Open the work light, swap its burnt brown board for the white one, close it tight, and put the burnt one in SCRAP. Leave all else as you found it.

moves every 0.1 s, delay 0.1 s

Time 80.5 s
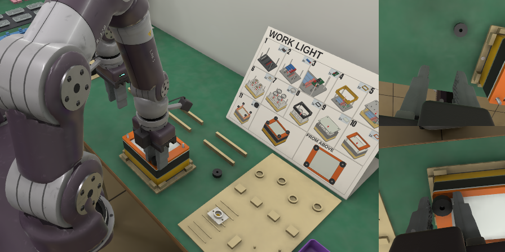C542 R481666397500600500426500567035e470544371 L449660448500600500566500425034e424540428

R499500499501557501500
R499500499500562501500
R499499499500562500500
R499499499500561500500
R500499499500561501500
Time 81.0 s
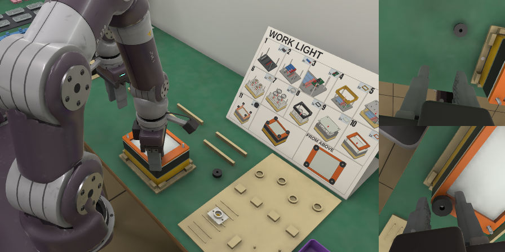C542 R481666396500600500518500598035e470544371 L449660448500600500566500425034e424540428

R500499499500562501500
R500499500500562501500
R499500500500561500500
R499500499500561500500
R499499499500561501500
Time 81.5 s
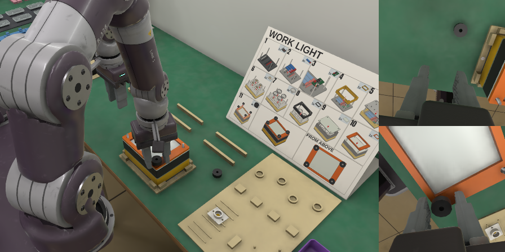C542 R481666397500600500599499516035e470544371 L449660448500600500566500425034e424540428

R499499499500562501500
R500499499500561501500
R500499499500561501500
R499499499501561501500
R499500499500561500500
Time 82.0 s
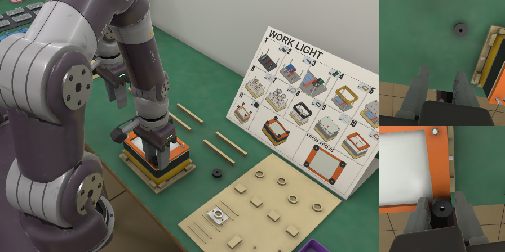C542 R481666397500600500566500424035e470544371 L449660448500600500566500425034e424540428

R499500499500561500500
R500499499500562501500
R500499499501562501500
R499499499501561500500
R499499499500561500500
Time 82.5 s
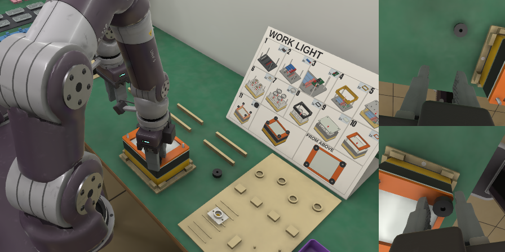C542 R481666397500600500460500408035e470544371 L449660448500600500566500425034e424540428

R499499499500561501500
R500500500500562501500
R500500499500562501500
R499499499500557500500
R499499499500536500500
